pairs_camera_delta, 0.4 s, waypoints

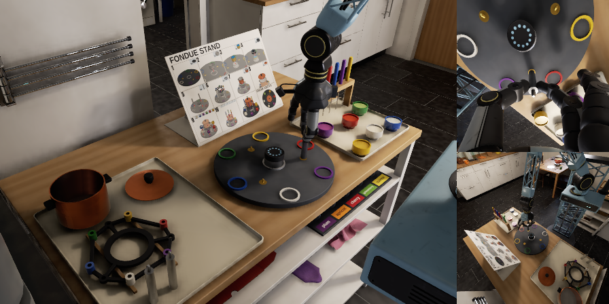R 227 -57 1159, -2 79 61, -1 -61 79, 11, tips 0 -18 175, 30 94 177, 0 16 177, -30 95 176. Camera 727, 0 -82 -57

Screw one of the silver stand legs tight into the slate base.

position x=+3 y=+1 z=+2 rotation rx=-0.7 ry=+42.1 rz=+29.3 grip=-11 thumb thumb_x=+0 thumb_y=+19 thumb_z=-8 index index_x=+0 index_y=+0 index_z=+0 middle middle_x=+0 middle_y=-30 middle_z=-15 ring ring_x=+0 ring_y=+0 ring_z=+0
